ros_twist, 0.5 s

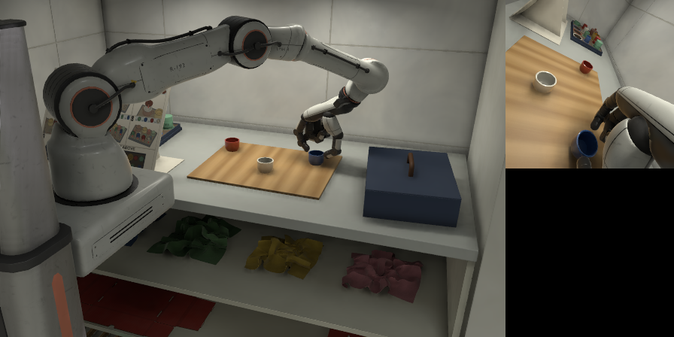R 706 -275 38, 1 3 -100, 34 94 3, 33, tips 22 29 161, 22 104 162, 9 62 105, -14 57 93, -30 55 84. Base. Camera -620 -633 580, 84 36 -40, 39 -92 0

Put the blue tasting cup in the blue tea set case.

twist: {linear: {x: 0.000, y: 0.001, z: -0.015}, angular: {x: 0.00, y: 0.00, z: 0.00}}
gripper: {position: 0.026}
thumb: {thumb_x: 0.000, thumb_y: 0.003, thumb_z: 0.001}
index: {index_x: 0.001, index_y: -0.008, index_z: -0.005}
middle: {middle_x: 0.000, middle_y: 0.000, middle_z: 0.000}
ring: {ring_x: 0.000, ring_y: 0.000, ring_z: 0.000}
little: {little_x: 0.000, little_y: 0.000, little_z: 0.000}
cmd_vel: {linear: {x: 0.000, y: 0.000}, angular: {z: 0.000}}
